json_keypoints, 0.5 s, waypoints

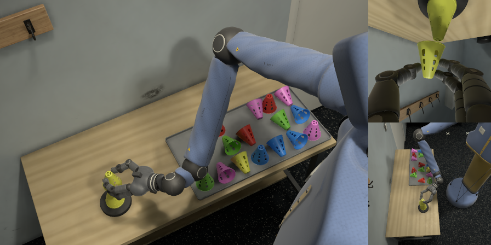R 814 50 183, 91 24 -34, -27 96 -4, 33, tips 0 -30 176, 15 30 177, -15 22 177. Base. Camera 55 487 1570, 39 -45 -80, -82 -57 -8
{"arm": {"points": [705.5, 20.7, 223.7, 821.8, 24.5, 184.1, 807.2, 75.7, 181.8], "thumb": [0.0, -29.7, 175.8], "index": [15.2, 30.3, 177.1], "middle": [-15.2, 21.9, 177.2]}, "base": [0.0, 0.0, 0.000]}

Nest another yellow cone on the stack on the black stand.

{"arm": {"points": [710.5, 38.3, 213.3, 825.6, 49.6, 176.2, 815.0, 86.4, 174.1], "thumb": [0.0, -22.6, 174.0], "index": [15.2, 25.2, 175.9], "middle": [-15.2, 16.5, 175.6]}, "base": [-0.3, -0.1, 0.001]}
